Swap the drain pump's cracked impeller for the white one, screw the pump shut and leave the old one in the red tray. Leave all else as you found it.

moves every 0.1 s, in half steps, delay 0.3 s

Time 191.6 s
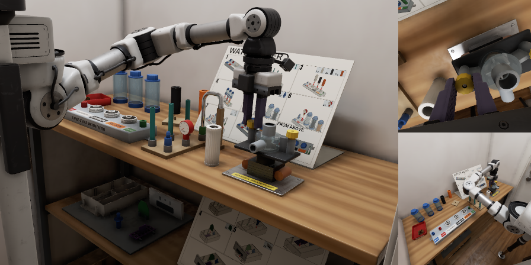C518 R536561463500600500546500411025e463521516

hold
R500500500501510502500
hold
hold
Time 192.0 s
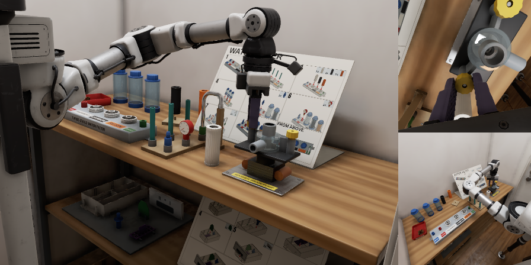C518 R536561463500600500494500400025e463520516

R500500500500504500513
hold
hold
hold
hold
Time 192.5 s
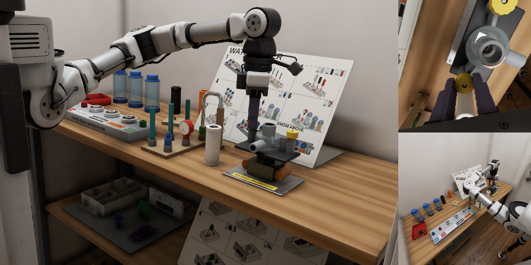C518 R535561463500600500491500400025e463520515

hold
R500498500
R500488500
R500472500500500500506
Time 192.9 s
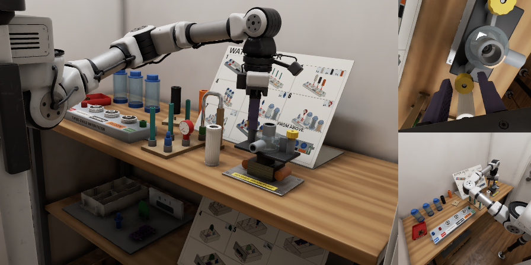C518 R536561463500600500490500401038e463520515

R500448500
R499430498500500500512
R500414500
R499410498500500500504
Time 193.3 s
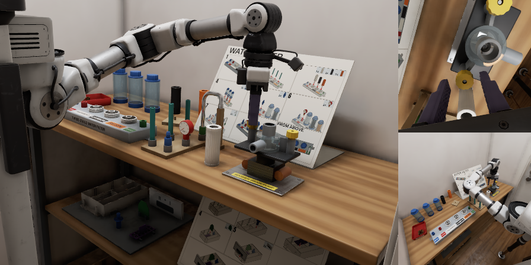C518 R536557463500600500490500401044e463519515

R499428498
R499454498
R501480502
hold
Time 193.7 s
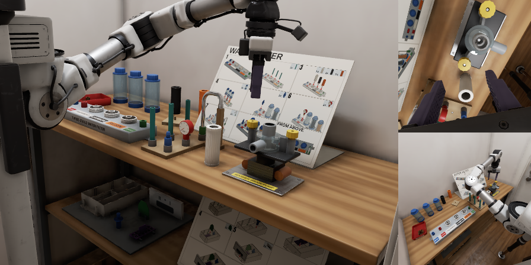C518 R535538463500600500490500401060e464510510

hold
hold
hold
hold
